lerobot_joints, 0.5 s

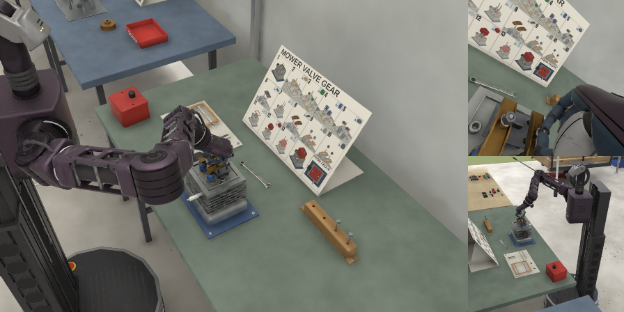R joints 113 44 -117 126 58 -70 94, 477 -113 187, 0 0 -100, 100 -4 0, 1, tips 15 29 90, 15 47 92, 5 37 53, -9 35 47, -18 35 42. Torso joints 652. Base. Camera 269 -965 1080, 20 68 -70, 96 -27 1
{"j1.pos": 112.7, "j2.pos": 43.6, "j3.pos": -117.2, "j4.pos": 126.1, "j5.pos": 57.9, "j6.pos": -69.5, "j7.pos": 93.6, "grip.pos": 1, "thumb_x.pos": 14.9, "thumb_y.pos": 28.7, "thumb_z.pos": 90.2, "index_x.pos": 15.5, "index_y.pos": 47.0, "index_z.pos": 92.3, "middle_x.pos": 5.4, "middle_y.pos": 37.3, "middle_z.pos": 53.1, "ring_x.pos": -8.7, "ring_y.pos": 35.0, "ring_z.pos": 47.4, "little_x.pos": -18.2, "little_y.pos": 35.1, "little_z.pos": 42.5, "t1.pos": 652.2, "forward.pos": 0.0, "left.pos": 0.0, "turn_left.pos": 0.0}

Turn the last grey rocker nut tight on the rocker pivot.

{"j1.pos": 126.1, "j2.pos": 12.3, "j3.pos": -136.8, "j4.pos": 108.6, "j5.pos": 96.4, "j6.pos": -79.5, "j7.pos": 149.4, "grip.pos": 0, "thumb_x.pos": 15.6, "thumb_y.pos": 36.0, "thumb_z.pos": 86.8, "index_x.pos": 17.1, "index_y.pos": 37.7, "index_z.pos": 86.9, "middle_x.pos": 5.5, "middle_y.pos": 37.3, "middle_z.pos": 53.0, "ring_x.pos": -8.9, "ring_y.pos": 35.2, "ring_z.pos": 47.3, "little_x.pos": -17.8, "little_y.pos": 35.1, "little_z.pos": 42.3, "t1.pos": 651.0, "forward.pos": 0.0, "left.pos": 0.1, "turn_left.pos": 0.0}
